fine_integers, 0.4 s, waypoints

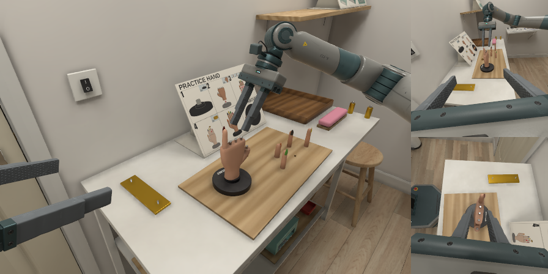R 632 -247 223, 10 50 -86, 98 -18 1, 38. L 609 211 311, 18 -92 -36, -98 -19 0, 128. Base. Camera 257 271 555, 61 -61 -51, -72 -70 -3
63224,-24721,22339,-21131,-17608,-5783,3755,60944,21083,31066,16413,-13472,11257,12800,0,0,0

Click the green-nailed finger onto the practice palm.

57323,-37482,17904,-25059,-17461,-1917,3755,60945,21074,31055,16411,-13467,11262,12800,10,-14,1
